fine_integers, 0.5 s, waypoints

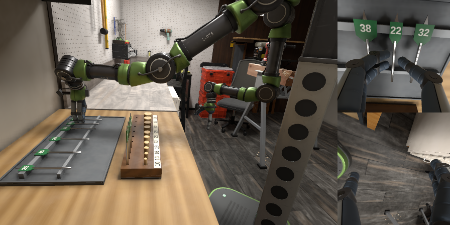R 416 -229 691, 37 -5 -93, 84 -41 36, 126, tips 0 -75 146, 12 74 147, -12 74 147. L 667 501 845, 0 0 -100, 63 -77 0, 14, tips 0 16 145, 12 -15 147, -12 -15 147. Base. Camera -89 927 1177, 53 -78 -34, -81 -58 6
41612,-22938,69130,24087,15470,4271,12610,0,-7486,14559,1152,7369,14672,-1152,7368,14672,66657,50146,84541,-29570,-10534,12,1379,0,1604,14523,1152,-1481,14674,-1151,-1489,14675,0,0,0

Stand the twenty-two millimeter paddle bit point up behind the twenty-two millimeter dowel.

41600,-23020,69156,24085,15469,4269,12610,0,-7483,14560,1151,7361,14675,-1152,7361,14675,66688,50143,82703,-29482,-10792,33,1387,0,1612,14520,1151,-1492,14683,-1151,-1408,14686,-4,-47,-1
